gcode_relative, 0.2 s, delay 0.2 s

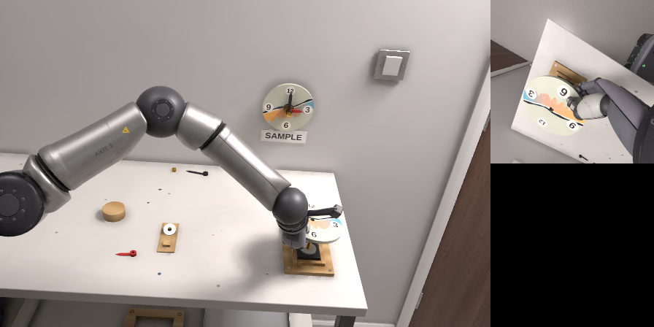R 144 -725 141, 76 -57 -31, -25 19 -95, 0, tips 18 50 95, 21 64 106, 5 62 106, -8 34 55. Base. Camera -615 -349 830, 81 -24 -54, -24 -97 6

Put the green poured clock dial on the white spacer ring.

G91 G1 X0.3 Y0.9 Z-1.8 A-0.2 B-0.2 C0.0 S0.0
